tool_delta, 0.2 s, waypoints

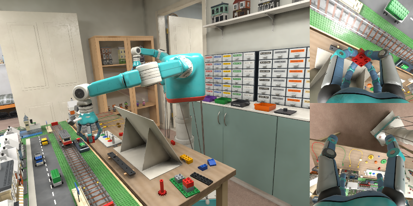R -161 115 1740, 0 100 -1, 2 -1 -100, 126, tips 0 -73 123, 72 0 123, 0 72 123, -72 0 123. L -315 320 804, -1 100 0, -95 -1 -31, 25, tips 0 19 122, 20 0 122, 0 -20 122, -19 0 122. Base. Camera 1269, -2 22 98, 100 8 0

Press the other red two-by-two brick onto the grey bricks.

R500500500500500500500t500500500i500500500r500500500 L501500500500500500485t500479488i470500481m500530481r530500481 B501495562
